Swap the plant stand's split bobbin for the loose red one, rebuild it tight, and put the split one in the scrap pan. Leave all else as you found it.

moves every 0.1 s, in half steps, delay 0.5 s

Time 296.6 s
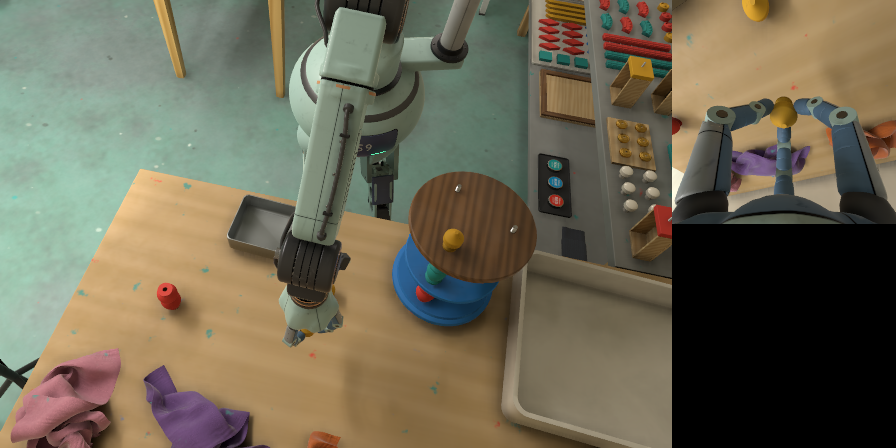C559 R495715328500600500521500402027t500478646i518511646m482511646e510600393

R502514500
hold
R500500500
hold
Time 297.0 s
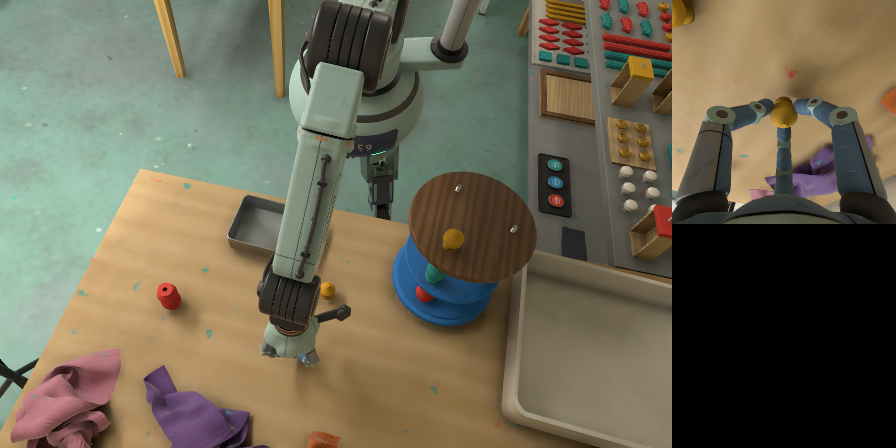C559 R490729324499600500474500403027t500478646i518511646m482511646e507610388

Rt500506498i492496497m508495496
Rt500502499i497499499m503498499
Rt500499500i501501500m499501500
Rt500497500i503502500m497502500
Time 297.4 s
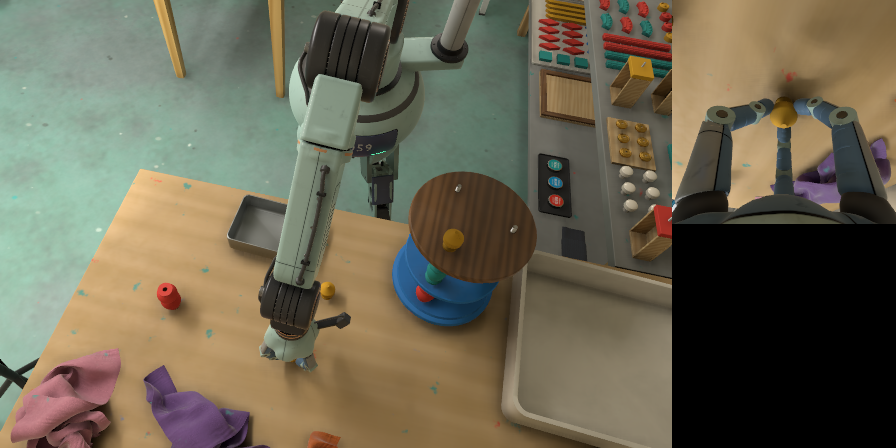C559 R490732324499600499472499404027t500478646i518511646m482511646e508611387

Rt500495500i504502500m496503500
Rt500492500i507504500m493504500
Rt500494500
Ri504502500
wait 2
R500498500
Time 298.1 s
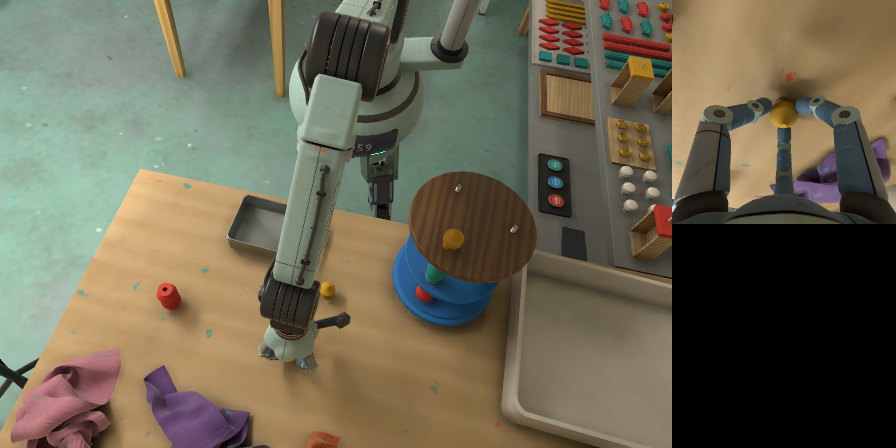C559 R490732324499600499473499404036t500474646i522513646m478513646e507611387

hold
hold
hold
R500478500
R502454500500502500500
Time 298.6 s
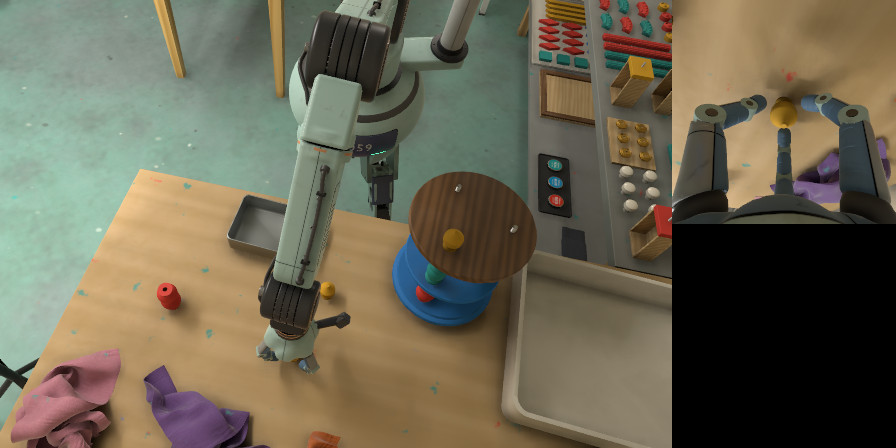C559 R490732324499600499473499404046t500469646i527516647m473516647e508611387

R506432503500512500500
R515420508502526498500
R529408512500542498500
R542408518500554500500
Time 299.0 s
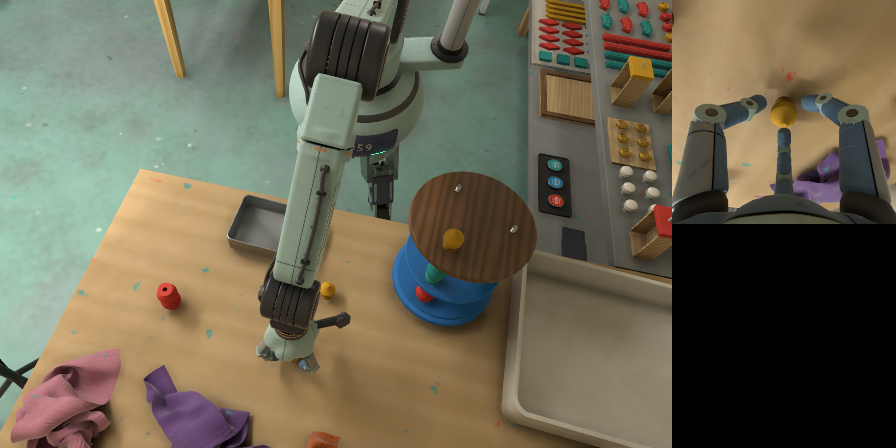C559 R490730324499600499473499404046t500469646i527516647m473516647e508610388

R551410523502562500500
R555412524502568500500
R559414524500572500500
R563416527500576498500
